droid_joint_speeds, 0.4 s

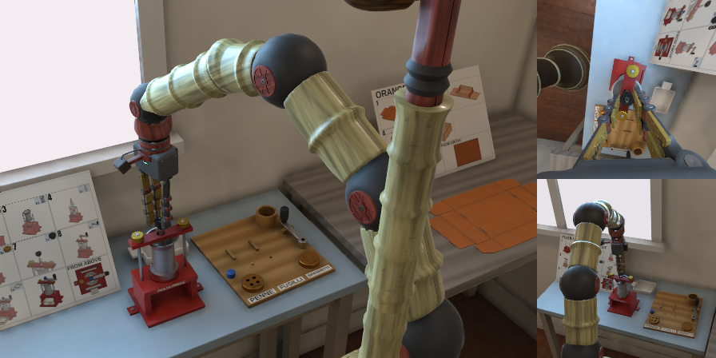R joints -2 24 25 74 0 57 89, 692 21 249, 0 0 -100, 100 5 0, 26. Torso joints 272. Camera -304 641 1118, 61 -57 -55, -67 -74 3

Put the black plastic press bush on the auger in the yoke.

[0.00, 0.02, 0.02, 0.00, 0.00, -0.04, 0.00, 1.00, 0.000]
